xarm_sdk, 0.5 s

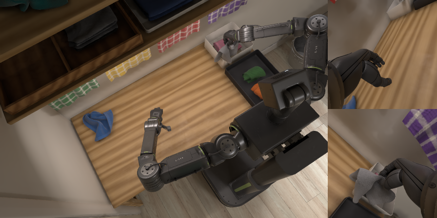R 558 -197 1043, 0 0 -100, 100 3 0, 0, tips 11 36 103, 18 48 106, 3 48 106, -11 41 102, -23 42 92. L 431 331 931, 6 -4 -100, -82 57 -7, 42, tips 12 -12 104, 18 -67 105, 3 -67 105, -10 -67 102, -23 -69 92. Base. Camera -59 452 2288, 36 -11 -93, -52 -85 -10
right.set_servo_cartesian([558.4, -197.3, 1043.5, -180.0, 0.1, 92.0])
right.set_gripper_position(0)
right.move_thumb(11.4, 36.0, 103.0)
right.move_index(18.0, 48.0, 106.2)
right.move_middle(3.1, 47.8, 105.8)
right.move_ring(-10.7, 41.0, 102.2)
right.move_little(-22.9, 41.5, 91.7)
left.set_servo_cartesian([431.0, 331.3, 931.4, -176.1, -0.1, -125.1])
left.set_gripper_position(446)
left.move_thumb(12.3, -12.0, 104.4)
left.move_index(17.8, -66.8, 105.5)
left.move_middle(3.4, -67.1, 105.1)
left.move_ring(-10.4, -67.2, 102.3)
left.move_little(-23.0, -69.0, 91.6)
base.move(0.0, 0.0, 0.0)

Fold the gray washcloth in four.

right.set_servo_cartesian([518.8, -128.7, 1042.5, -179.9, 0.1, 93.0])
right.move_thumb(16.8, 63.1, 87.5)
right.move_index(16.3, 26.8, 96.2)
right.move_middle(4.4, 37.9, 100.4)
right.move_ring(-10.4, 40.2, 102.6)
left.set_servo_cartesian([431.0, 331.6, 931.3, -176.0, -0.1, -125.1])
left.move_thumb(12.4, -11.7, 104.5)
left.move_index(17.8, -66.9, 105.7)
left.move_middle(3.3, -67.2, 105.1)
left.move_ring(-10.5, -67.7, 102.3)
left.move_little(-23.1, -69.0, 91.4)
